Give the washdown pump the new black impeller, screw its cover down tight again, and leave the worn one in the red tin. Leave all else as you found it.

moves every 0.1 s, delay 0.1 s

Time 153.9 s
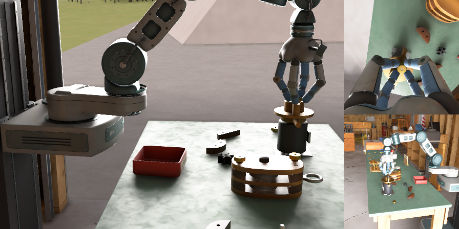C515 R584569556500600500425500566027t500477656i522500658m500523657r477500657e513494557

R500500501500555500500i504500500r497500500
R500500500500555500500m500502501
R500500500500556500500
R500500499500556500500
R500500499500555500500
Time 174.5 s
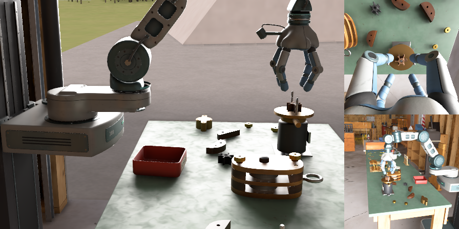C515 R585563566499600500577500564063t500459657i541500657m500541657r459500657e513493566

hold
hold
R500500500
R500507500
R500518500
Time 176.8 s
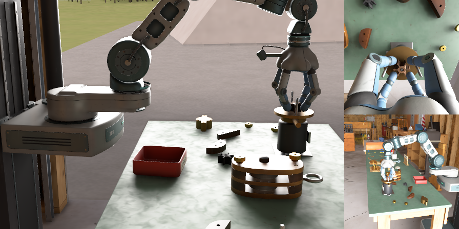C515 R585576566500600500577500564039t500471657i530500657m500529657r471500657e515494566

Rt500504500i496500500m500496500r504500500
Rt500499500i496500500m500496500r505500500
Rt500504499i494500498m500494498r506500498
Rt500511495i483500492m500483492r517500492
Rt500519491i473500486m500473486r527500485
Rt500519490i472500484m500472484r528500484
Rt500518491i472500485m500472485
Rt500517492r527500485e499499507
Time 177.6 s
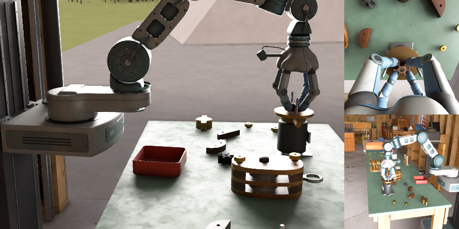C515 R585576566500600500577500564033t500474656i527500656m500526657r475500657e515494566

Re499499513
Re500500514
Re500502514
Re499503514
Re499504514
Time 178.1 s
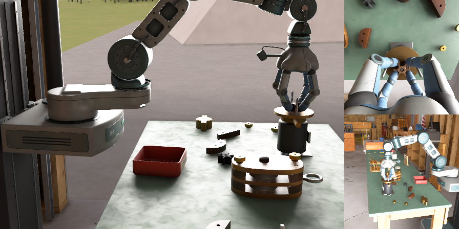C515 R585576566500600500577500564033t500474656i527500656m500526657r475500657e515495573

Re499506514
Re499507513
Re499508512
Re499509511
Re499509509
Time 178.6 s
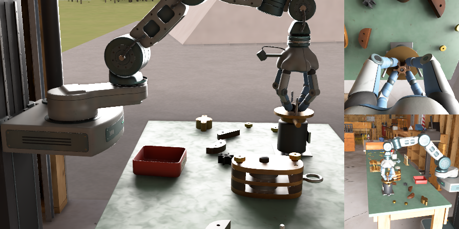C515 R585576566500600500577500564033t500474656i527500656m500526657r475500657e515499579

R499496500
R499492500
R500489500
R500486500
R500485501
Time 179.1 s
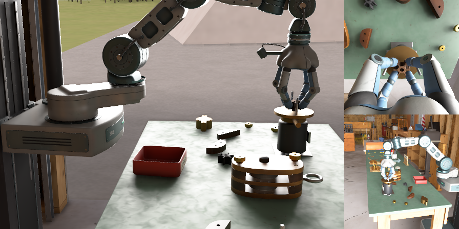C515 R585574566500600500577500564033t500474656i527500657m500526657r475500657e515500580

R499480500
R499473499
R496472498
R479481492
R459489485500501500500e464478507
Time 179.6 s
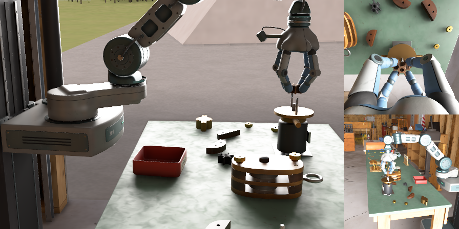C515 R581562565500600500577500564033t500474656i527500656m500526657r475500656e511495580

R446493481
R443497480500501500500
R443501479500502501500
R442501479
R441500479499501501500
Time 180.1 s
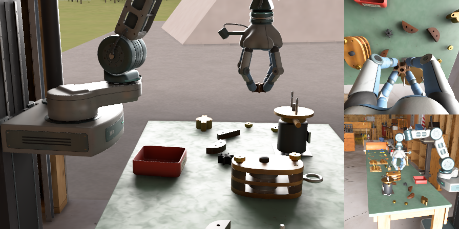C515 R552560554501600500579499562033t500474656i527500656m500526657r475500656e487483584

R441500479499502501500
R442500479
R442500479500501501500
R442501479500502502500
R442504479
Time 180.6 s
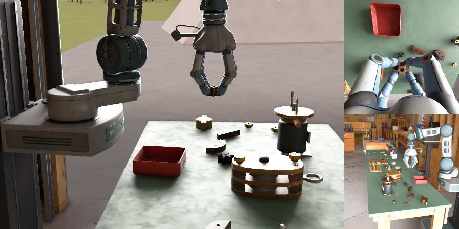C515 R521560543501600500580499559033t500474656i527500656m500526657r475500656e468478591

R444511479500501501500
R447520480500502501500
R456534484
R466544488500501501500
R479544492500501501500
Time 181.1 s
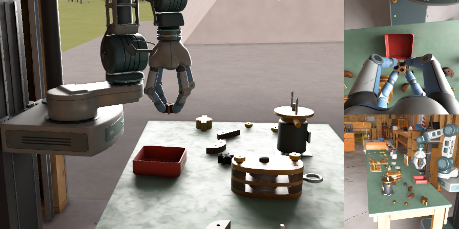C515 R496574535501600500582499557033t500474656i527500656m500526657r475500656e465478593

R489538495
R495528498499501501500
R498518500
R500509500
R500503500
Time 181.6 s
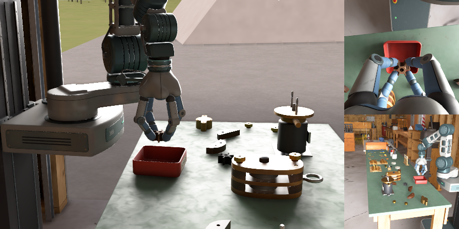C515 R493587534500600500583500556033t500474656i527500656m500526657r475500656e469478586

hold
hold
R498511501e499503495
R495522502
R495529502
R498530500500501500500t500516493m501472484
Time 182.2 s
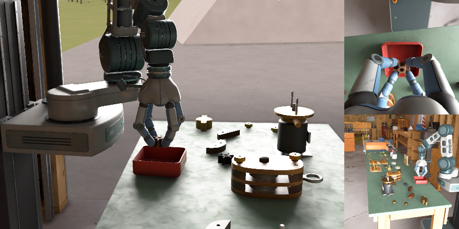C515 R491593534500600500583500556033t500474656i527500656m500526657r475500656e470480581

R500525500e506508483
R499518501
R499512501
R500508500
R500504500
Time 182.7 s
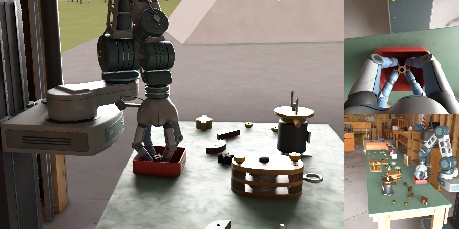C515 R491604534500600500583500556033t500474656i527500656m500526656r475500656e472483575

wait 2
Rt500508497i485500494m501485494r514500494
Rt500501500i499500500m500499500r499500500
Rt500498500i502500500m500502500r498500500
Rt500496500i504500500m500504500r496500500
Rt500493500i506500500m500506500r493500500
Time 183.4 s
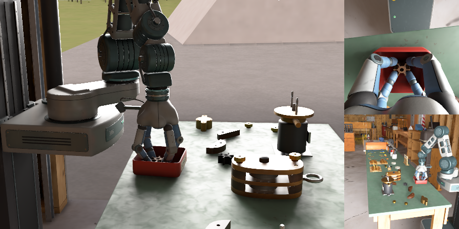C515 R491605534500600500583500556038t500471657i530500657m500529657r472500657e472483574

Rt500492500i507500500m500507500r492500500
Rt500495500i505500500m500505500r494500500
Ri502500500
hold
hold
R500485500t500498500i502500500m500502500r498500500
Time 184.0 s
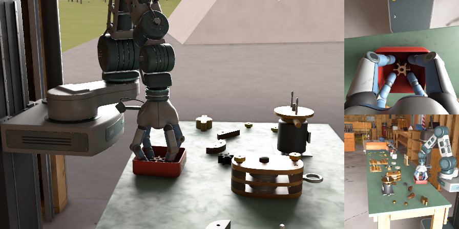C515 R491605534500600500583500556052t500464657i536500657m500535657r464500657e472483574

R503471500
R517468503
R534473507
R549484509
R556495511
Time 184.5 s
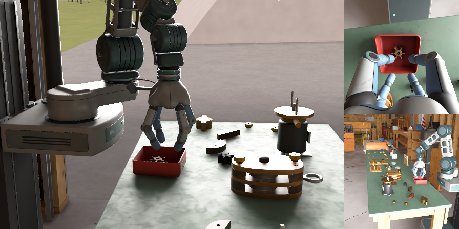C515 R504591536500600499583500556056t500462657i537500657m500537657r463500657e472480583

R559500512501499500500
R558501512
R549501510
R539502508
R527502505
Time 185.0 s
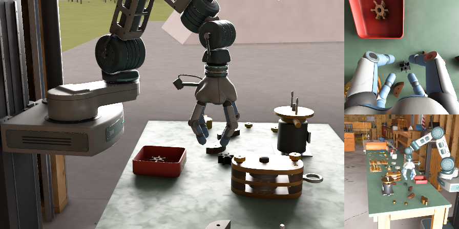C515 R531592542499600500583501556056t500462657i537500657m500537657r463500657e485485578

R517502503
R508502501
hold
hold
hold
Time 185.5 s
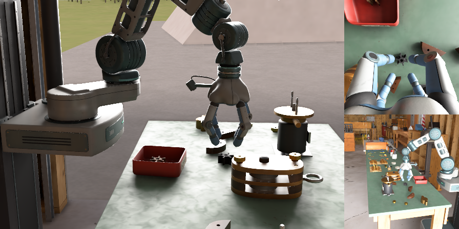C515 R536592543500600500583500556056t500462657i537500657m500537657r463500657e488486577

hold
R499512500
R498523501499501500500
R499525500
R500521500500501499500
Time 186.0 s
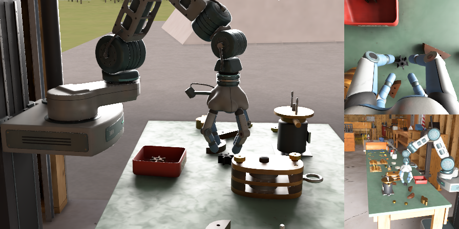C515 R535600543500600500583501556056t500462657i537500657m500537657r463500657e491488575

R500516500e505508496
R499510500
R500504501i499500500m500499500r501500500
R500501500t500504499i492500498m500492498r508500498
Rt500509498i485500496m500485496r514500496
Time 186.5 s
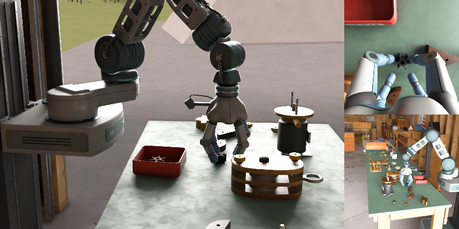C515 R535605543501600500583500555054t500463657i536500657m500536657r464500657e493490574

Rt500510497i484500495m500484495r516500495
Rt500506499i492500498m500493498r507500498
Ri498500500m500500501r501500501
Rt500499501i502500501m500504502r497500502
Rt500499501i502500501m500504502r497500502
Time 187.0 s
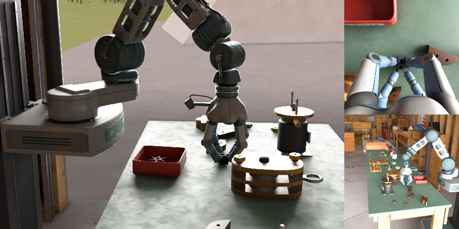C515 R535605543501600500583500555034t500471655i526500655m500525654r475500655e493490574

Ri503500502m500503502r497500502
R500499500t500494502i508500502m500508502r492500502
R500491500t500494501m500508501
R500481500i506500501r494500501
R500475500t500496501i506500501m500506501r494500501
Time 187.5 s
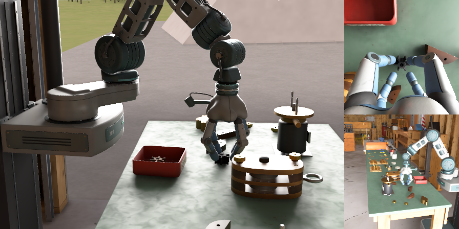C515 R535601543501600500583500555049t500465657i533500657m500533657r467500657e491489576

R499475500
R496481499
R494489499
R495496500
hold
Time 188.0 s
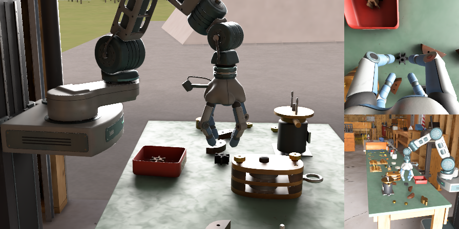C515 R533592543501600500583499555055t500462658i537500657m500537657r463500658e486485578

R500500500
hold
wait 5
R499512501500489501500
R498523502500480501500
R499526502500482500500
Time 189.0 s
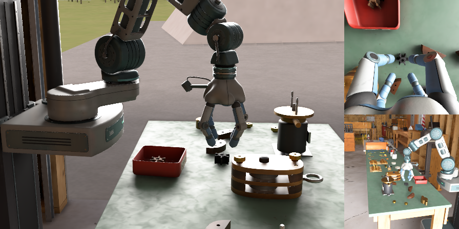C515 R533596543500600500577500564055t500462658i537500657m500537658r463500658e488487577

R499521501500489499500
R499515500
R500510499
R500505500
hold
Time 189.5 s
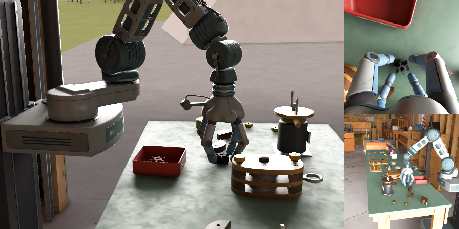C515 R533605544500600500568500574056t500462658i537500657m500537658r463500658e492489574

hold
hold
Rt500519500i489500500m500491502r511500500
hold
Rt500516499m500491501
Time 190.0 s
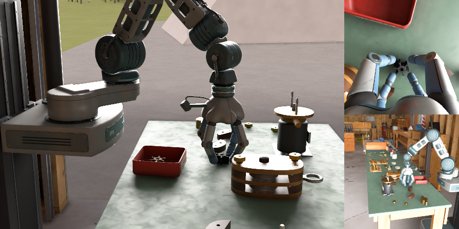C515 R533605544500600500568500574037t500476658i531500658m500532659r469500658e491489574

Rm500487499
Rt500505499i494500499m500489498r505500499
Rt500507498i492500498r507500498
Rt500509497i491500498m500492498r509500497
Rt500509496i490500497m500489496r511500496
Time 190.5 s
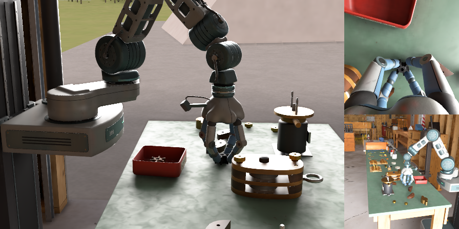C515 R533605544500600500568500574022t500481658i528500658m500522659r472500658e491489574

Rt500510496i489500497m500485495r512500496
Rt500510495i488500495m500483493r513500495
hold
hold
R500489499t500500499i498500498m500495497r502500499
